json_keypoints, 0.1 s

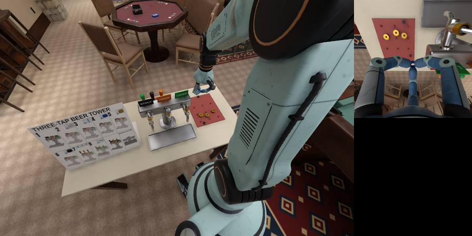R 377 -159 267, 1 -1 -100, 66 75 0, 10, tips 0 -13 132, 11 6 132, -12 7 133. Base. Camera 33 177 741, 46 -26 -85, -49 -87 0
{"arm": {"points": [375.1, -158.0, 386.7, 366.8, -170.4, 266.7, 386.7, -148.0, 266.7], "thumb": [0.0, -12.8, 132.4], "index": [10.8, 5.9, 132.2], "middle": [-12.0, 6.7, 132.5]}, "base": [0.0, 0.0, 0.000]}

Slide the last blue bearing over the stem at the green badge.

{"arm": {"points": [356.5, -110.1, 406.3, 350.9, -117.8, 286.2, 364.2, -102.8, 286.3], "thumb": [0.0, -10.1, 130.4], "index": [6.7, 4.2, 129.5], "middle": [-7.6, 4.5, 129.4]}}
